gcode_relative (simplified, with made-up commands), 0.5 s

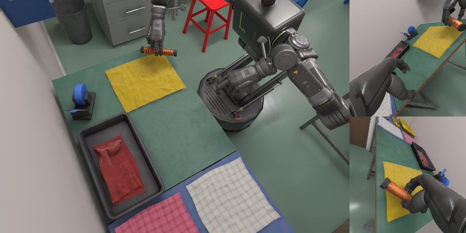R 577 -104 874, 5 8 -100, 58 81 10, 26, tips 15 26 124, 23 67 125, 6 67 126, -10 43 56, -22 42 51. L 470 258 953, 14 -4 -99, -95 29 -15, 60, tips 15 -9 124, 24 -84 125, 6 -84 125, -10 -40 66, -22 -39 60. Base. Camera 921 548 1644, -27 -37 -89, -87 49 7

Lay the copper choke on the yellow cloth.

T1 G91 G1 X34.0 Y27.7 Z-4.6 A0.1 B0.0 C-19.8 S11.1
T2 G91 G1 X0.2 Y0.4 Z-0.2
